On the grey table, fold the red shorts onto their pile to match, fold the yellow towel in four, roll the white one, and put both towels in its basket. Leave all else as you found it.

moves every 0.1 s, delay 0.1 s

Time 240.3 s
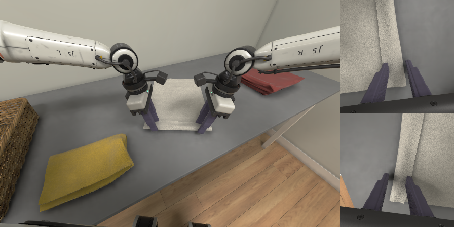C546 R528599322479598501503500600038e594504276 L484599325521598500497500400038e405513293 E506546

R500503500
R500501500 L500501500
hold
hold
R500500501500500500497 L500500501499500500497
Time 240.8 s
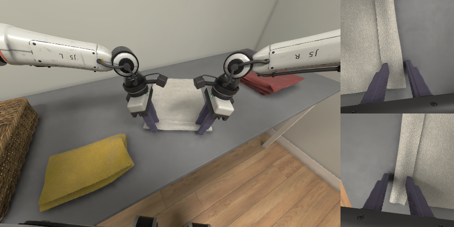C546 R528601322479598501503500600038e594505276 L484600325521598500497500400038e405513294 E506546

R501500501500500500493 L500500501499500500493
R501501501 L500501501
R500501502500500500494 L500501501500501500487
L500501502
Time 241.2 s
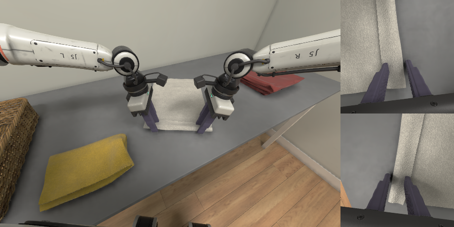C546 R528601323479598501503500600031e594505276 L484600325521598499497500400038e405514294 E506546

R500500502500499500490 L500501502500500500490
R500500503500499500490 L500501503500500500490
R500501503499500500495 L499501503500500501496
R500501503 L499501503
